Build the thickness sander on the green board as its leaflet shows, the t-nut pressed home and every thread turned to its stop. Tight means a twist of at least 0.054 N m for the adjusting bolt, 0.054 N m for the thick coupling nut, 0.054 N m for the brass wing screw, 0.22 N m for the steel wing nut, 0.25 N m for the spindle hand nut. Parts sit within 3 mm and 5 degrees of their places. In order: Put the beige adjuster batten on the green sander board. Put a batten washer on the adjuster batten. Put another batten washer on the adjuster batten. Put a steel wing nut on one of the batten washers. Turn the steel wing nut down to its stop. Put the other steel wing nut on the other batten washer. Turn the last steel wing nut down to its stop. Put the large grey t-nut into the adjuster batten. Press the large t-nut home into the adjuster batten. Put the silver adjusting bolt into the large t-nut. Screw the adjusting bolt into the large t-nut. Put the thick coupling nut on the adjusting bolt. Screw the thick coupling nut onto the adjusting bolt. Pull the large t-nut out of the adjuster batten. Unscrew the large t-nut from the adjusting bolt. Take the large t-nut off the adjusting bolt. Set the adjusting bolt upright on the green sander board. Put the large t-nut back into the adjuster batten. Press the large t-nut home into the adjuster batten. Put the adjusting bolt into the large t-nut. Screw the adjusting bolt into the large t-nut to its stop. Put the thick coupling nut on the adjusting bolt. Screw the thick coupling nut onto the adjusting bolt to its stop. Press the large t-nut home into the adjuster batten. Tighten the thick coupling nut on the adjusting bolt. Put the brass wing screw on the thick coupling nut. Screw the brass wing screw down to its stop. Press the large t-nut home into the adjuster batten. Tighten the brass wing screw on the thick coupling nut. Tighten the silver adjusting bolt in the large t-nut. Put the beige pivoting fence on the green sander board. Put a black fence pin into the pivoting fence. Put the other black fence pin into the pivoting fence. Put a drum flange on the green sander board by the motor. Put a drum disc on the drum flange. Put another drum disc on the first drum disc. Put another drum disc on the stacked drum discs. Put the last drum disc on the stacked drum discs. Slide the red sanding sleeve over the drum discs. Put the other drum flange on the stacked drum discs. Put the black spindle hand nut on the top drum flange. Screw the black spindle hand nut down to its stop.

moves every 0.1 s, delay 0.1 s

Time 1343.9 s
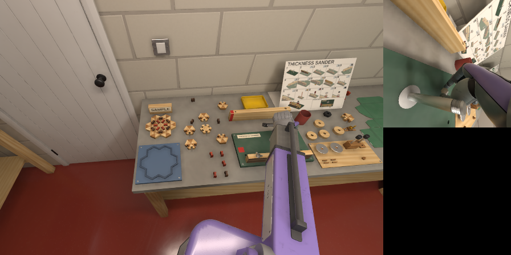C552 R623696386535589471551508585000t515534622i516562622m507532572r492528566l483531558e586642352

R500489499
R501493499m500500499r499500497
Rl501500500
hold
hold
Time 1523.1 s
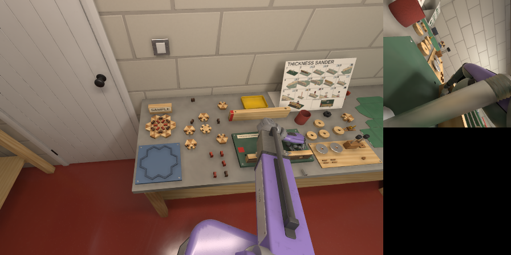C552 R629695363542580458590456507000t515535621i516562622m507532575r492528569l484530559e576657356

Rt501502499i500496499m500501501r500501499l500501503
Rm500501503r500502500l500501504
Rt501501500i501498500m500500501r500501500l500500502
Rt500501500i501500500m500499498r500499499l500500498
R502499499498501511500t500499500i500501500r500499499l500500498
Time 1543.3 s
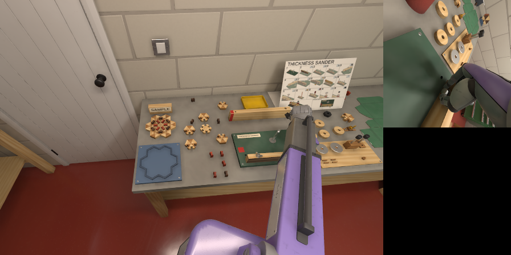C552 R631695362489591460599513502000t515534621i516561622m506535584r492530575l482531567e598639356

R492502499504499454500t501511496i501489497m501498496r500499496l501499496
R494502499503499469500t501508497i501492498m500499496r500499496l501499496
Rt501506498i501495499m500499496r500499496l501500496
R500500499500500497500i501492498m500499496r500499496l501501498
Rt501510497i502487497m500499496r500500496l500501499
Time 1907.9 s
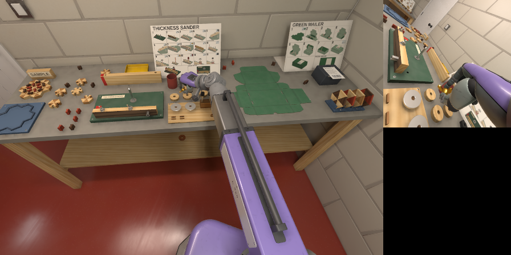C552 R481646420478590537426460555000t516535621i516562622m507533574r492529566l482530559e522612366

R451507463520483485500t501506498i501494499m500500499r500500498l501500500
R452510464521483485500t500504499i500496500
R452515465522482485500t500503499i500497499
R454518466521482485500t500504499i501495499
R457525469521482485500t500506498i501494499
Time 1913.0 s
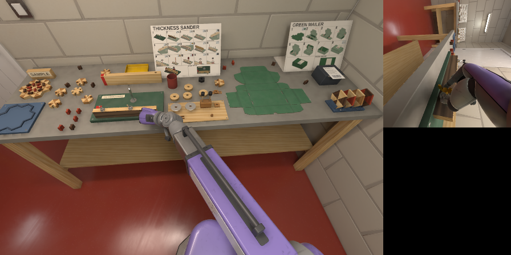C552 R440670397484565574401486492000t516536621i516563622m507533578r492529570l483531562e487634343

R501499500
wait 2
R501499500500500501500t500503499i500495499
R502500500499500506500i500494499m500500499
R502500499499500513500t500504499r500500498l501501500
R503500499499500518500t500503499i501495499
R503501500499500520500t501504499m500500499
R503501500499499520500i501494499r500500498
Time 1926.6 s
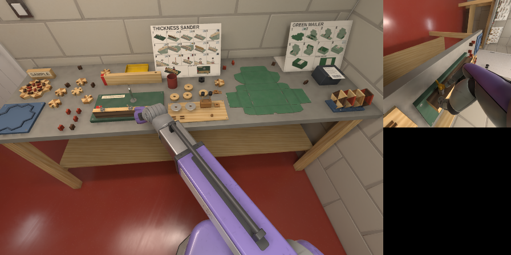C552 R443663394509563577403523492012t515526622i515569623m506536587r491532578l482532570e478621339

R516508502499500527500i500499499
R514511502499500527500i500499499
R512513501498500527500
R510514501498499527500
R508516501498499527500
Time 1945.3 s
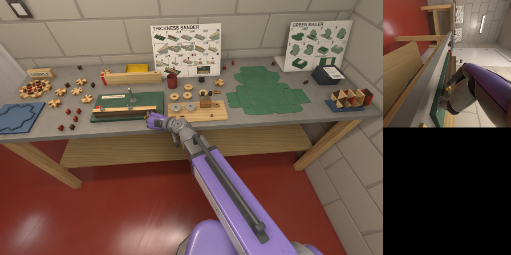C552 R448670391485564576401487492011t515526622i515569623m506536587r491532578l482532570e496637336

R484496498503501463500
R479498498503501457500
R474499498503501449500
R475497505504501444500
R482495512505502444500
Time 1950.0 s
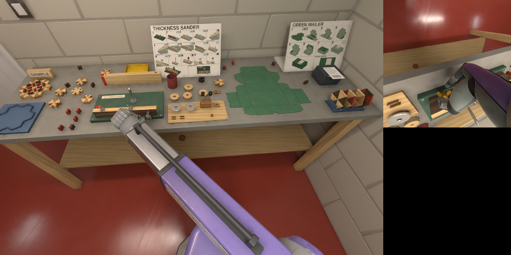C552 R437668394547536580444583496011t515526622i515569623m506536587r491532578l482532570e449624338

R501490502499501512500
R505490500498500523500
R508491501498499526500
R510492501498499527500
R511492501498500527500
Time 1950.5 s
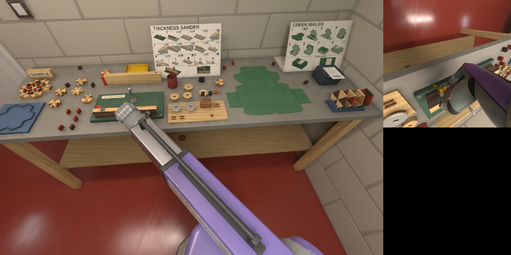C552 R438664395537549579425566495012t515526622i515570623m506536587r491532578l482532570e453619340

R513493501498500527500
R515496501498499527500
R516499501498499527500
R516501501498499528500
R516503501498500527500i501498500
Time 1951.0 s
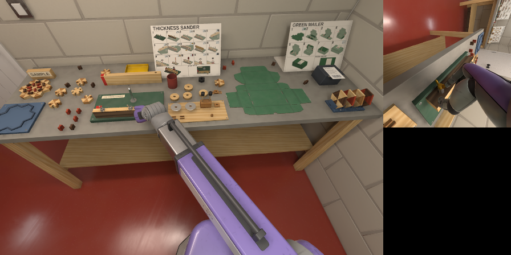C552 R443663395511563577403525493012t515526622i515570623m506536587r491532578l482532570e475620340

R516507501498500527500
R515509501499500527500
R514512501499499528500i500499499
R512513501499499527500
R509515502498500527500
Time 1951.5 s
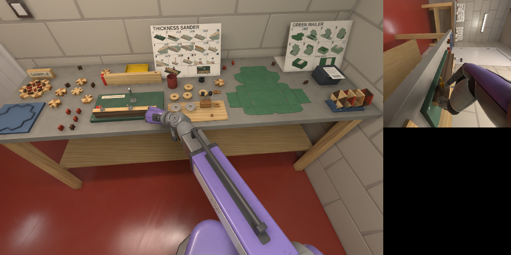C552 R448667396480563575403478493011t515526622i515568623m506536587r491532578l482532570e495632340

R506516501498500526500
R505512501499500519500
R504506501500500509500
hold
Ri500501501
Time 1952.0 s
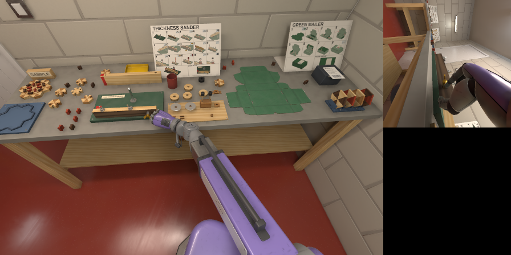C552 R450672396462555574414450493011t515526622i515568622m506536587r491532578l482532570e503648341

hold
hold
Ri499501500
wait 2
R500499497
R501499494i500501500
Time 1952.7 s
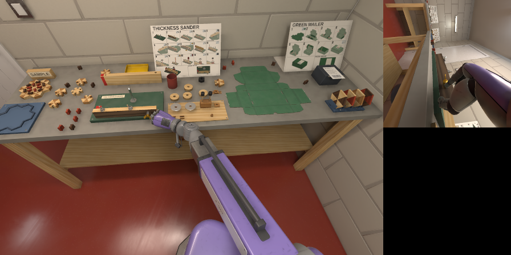C552 R450672396462555574414450493011t515526622i515569623m506536587r491532578l482532570e503648341

R501499490
R500499489501500498500i500501500
R496498492501500487500
R492498496501500475500i500499500
R491496499502500467500i500499500
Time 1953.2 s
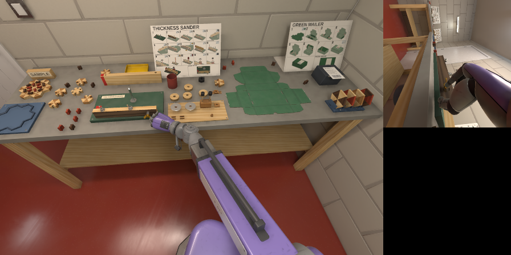C552 R449672392466557574411456493012t515526622i515569623m506536587r491532578l482532570e502646337

R490496499503500465500
R491496499503501465500
R491497499503501466500
R490497499503501462500
R487499499503501454500
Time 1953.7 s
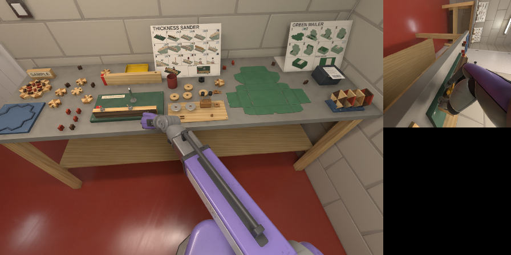C552 R445671392502564577401512492011t515526622i515568623m506536587r491532578l482532570e484630337

R485499499504501445500i500501500
R484499500504501441500
R486498501504502447500
R491498506503502468500
R497499511501501487500
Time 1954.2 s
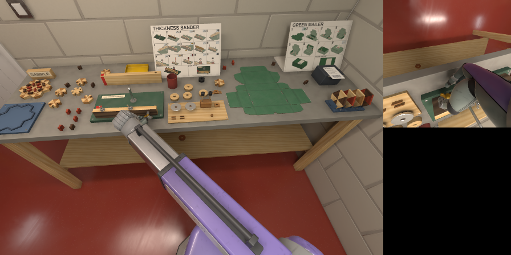C552 R439670393549535580446584496012t515526622i515569623m506536587r491532578l482532570e446626338

R501500513
R501501512
R500500508
R500500505
hold
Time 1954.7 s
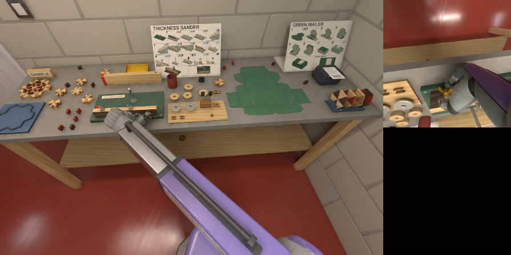C552 R439670398553528580456590497012t515526622i515569623m506536587r491532578l482532570e440627343

hold
hold
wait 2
R500499500500500498500
R500499500500500497500
R500499500500500499500
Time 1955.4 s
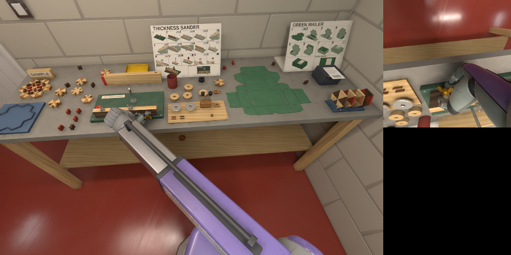C552 R438670399553528580457590497012t515526622i515569623m506536587r491532578l482532570e439627344

R501499499500500503500
R502498499500500506500
R502498500500500507500
hold
R501499500
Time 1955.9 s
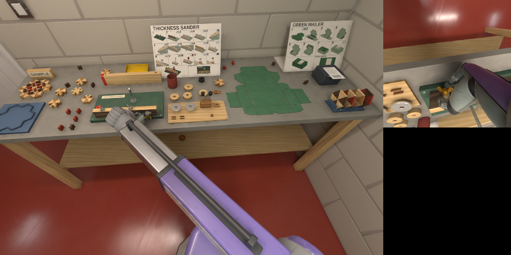C552 R438670399551531580452587497012t515526622i515569623m506536587r491532578l482532570e441627344

hold
hold
hold
R499500499
R498500499
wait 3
R502499500
R503498500
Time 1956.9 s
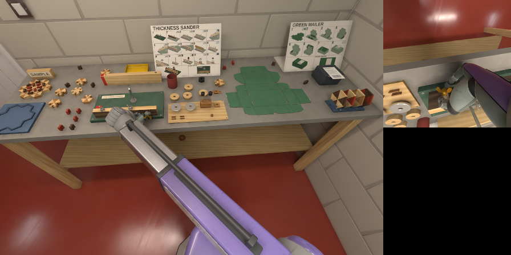C552 R438670399551531580451587497012t515526622i515569623m506536587r491532578l482532570e441627344

R503498500
hold
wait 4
Rt500504500i500497500
R500499499t500506500i501495500
R499499499500500501500
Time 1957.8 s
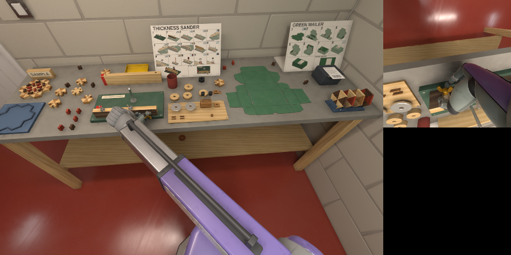C552 R438670399551531580451587497011t515527622i515569623m506536587r491532578l482532570e441626344

Rt500505500i501496500
Rt500502499i500497500m500500499r500499499
R501499500t500505498i500495499m500499496r500499496l501500498
Rt500499500i500499500m500500499r500499500l501500500
Rt500503499i500496499m500500499r500500499l501500499
Rm500499498r500499497l501500498
Rm500498496r500499496l501500497
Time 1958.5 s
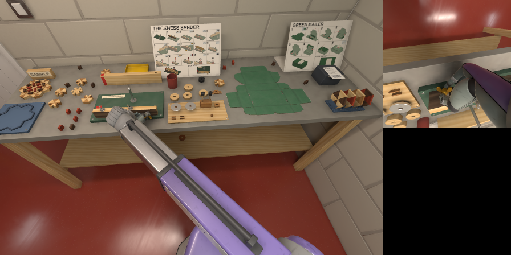C552 R438670399551532580451587497000t515534621i516562622m506536585r492531577l482532569e441626344

Rm500498496r500499496l501499497
Rm500499496r500499496l501500497
Rl501500498
Rr500500497
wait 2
R501498499499500506500
R502498499499500512500
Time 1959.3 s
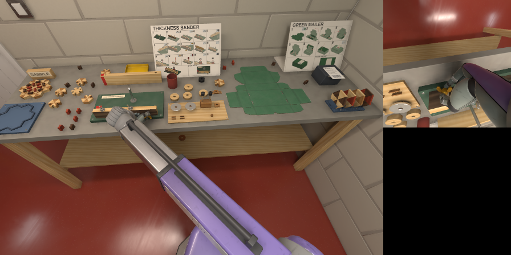C552 R438670399551532580451587497000t515534621i516562622m506534579r492530571l483531564e441626344

R503497500499500516500
R502497500499500516500
R502497500499499516500
R503498500499499516500
R503498500499500516500
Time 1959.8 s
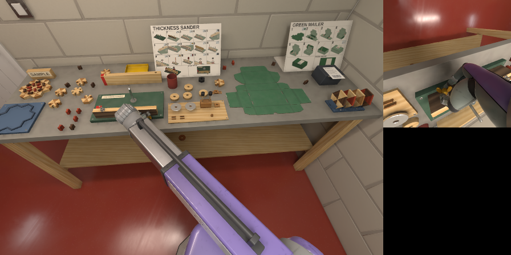C552 R438670399542545579431573495000t515534621i516562622m506534579r492530571l483531564e451624344

R503498500499500516500
R502498500499500514500
R502498500499499512500
R502498500500500507500
hold
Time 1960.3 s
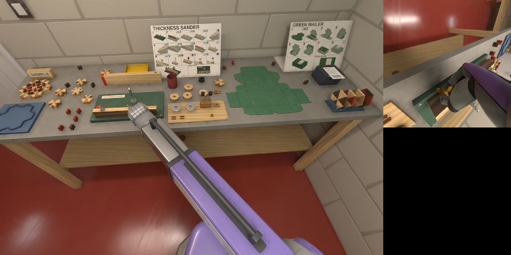C552 R438670399529555578415553494000t515534621i516562622m506534579r492530571l483531564e461623344

Rt501502500m500500499l501500500
hold
hold
R500500499500499496500t500501500i500498500
R500500499500500493500t500500499i500499500m500500501r500500501l500500501
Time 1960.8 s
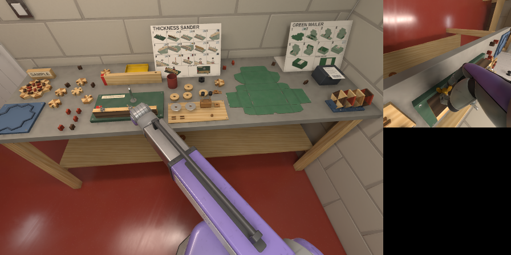C552 R438669399528555578414551495000t515535621i516562622m506534579r492530571l483531564e462623343

R500500500501500493500t500499500i500501500r500500501l500500501
R500499500501500495500r500500499l500501500
R501499500500500497500t500499500i500501500r500500499l500500499
Rt500498500i500502500
Rt500495500i500505500
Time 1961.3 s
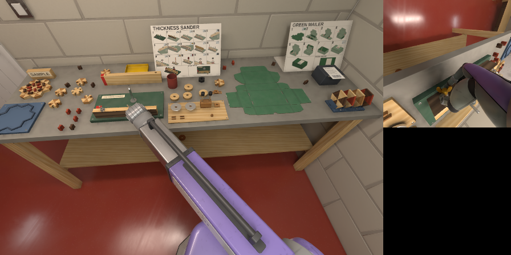C552 R438670399533552579420559494001t515533621i516564622m506534579r492530571l482531564e459623344

R500499499500500498500l501500501
R499500499501500489500t500493500i500505500m500501503r500501503l500500504
R498500499502500480500i499504500l500500504
R498501500502500474500m500501503r499501503l500501505
R499501500502501474500m500501503r499501503l500501502
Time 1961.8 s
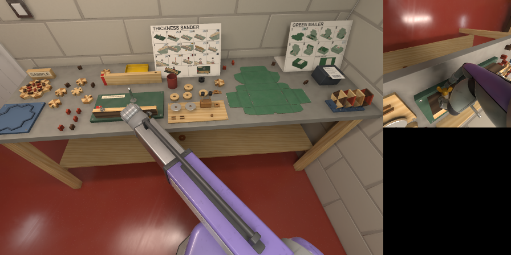C552 R438670399540546579429570495011t515526621i516570623m506535582r492531574l482531566e453624344

R499501499502501476500t500499501m500501503l500501502
R499501499501501480500r500500502l500501502
R499500499501500488500m500500502
hold
R501499499500500499500m500500501l501500501
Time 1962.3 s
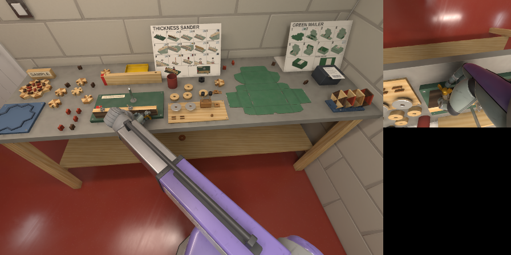C552 R438670399553527580458591497015t515524622i515571623m506536586r491531578l481532569e438628344

hold
hold
hold
Rt500504500
R501499499501500501500t500506500i500497501
Ri500493500
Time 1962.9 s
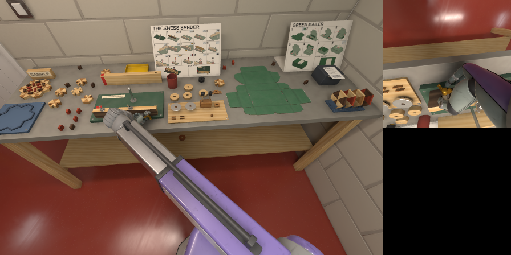C552 R438670399554527580459591497013t515526622i515571623m506536586r491531578l482532570e438628344

Rt500505500i501491500
Rt500505500i500495500
Rt500501500i500499500
Rt501505498i501495499m500500498r500499498l500500499
Rt501506498i501493499m500498496r500499496l501499497
Rm500498496r500499496l501499496
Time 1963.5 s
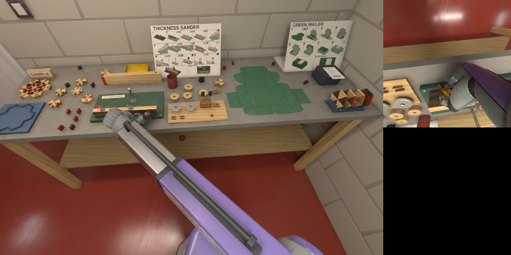C552 R438670399553527580458591498000t515534621i516562622m506536585r492531577l482532569e438628344

R501499500499500499500m500498496r500499496l502499496
Rt500505499i501494499m500498496r500499496l501500496
Rm500499496r500499496l501500497
Rm500499496r500499496l501500498
Rt500503499i500496499r500500497
Rt500502499i500497499m500501500l500500501
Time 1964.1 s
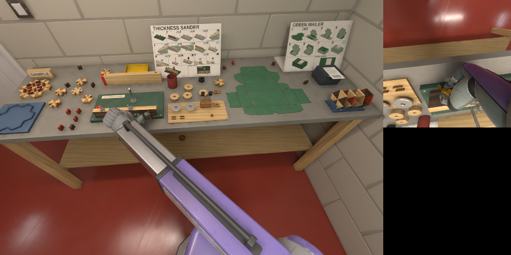C552 R438670399554527580459591497000t515535622i516561622m507533578r492529571l483531562e438628344

Rt500501500i500498500m500501502r500501500l500501502
Ri500499500m500501503r500501501l500501503
R501498500500500503500i500498500m500501503r500500502l500501504
R501498500500500509500t500502499
R502498500499500513500i500497499
R502498500499500515500l501500500
R502498500499500515500t501504499i501495499m500500499r500500498
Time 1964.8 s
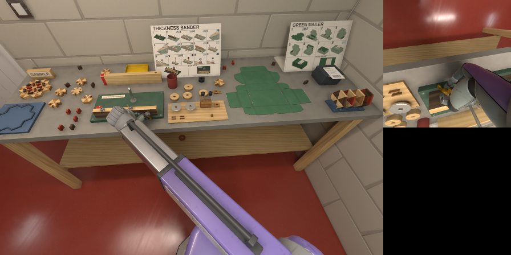C552 R438670399550534580448585496000t515534621i516562622m507534581r492530573l482531566e442626344

R502497499499500515500t501505499i501494499m500499497r500500497l501500498
R502497499499500515500m500499496r500499496l501500498
R502498500499500515500l501500498
R502498500499499514500m500499498r499500497l501500498
R502498499499499513500
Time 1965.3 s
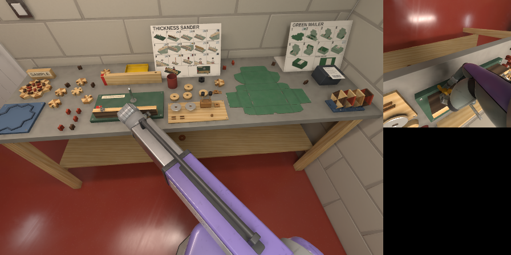C552 R438670399540547579428569495000t515535622i516562622m507534577r492529570l483531563e452624344

R502498500500500509500
Rt500504499i500496499
R501499499500500501500t500503499m500501501l501500502
Ri500497499m500501502r500500501
Rt501504498i501495499
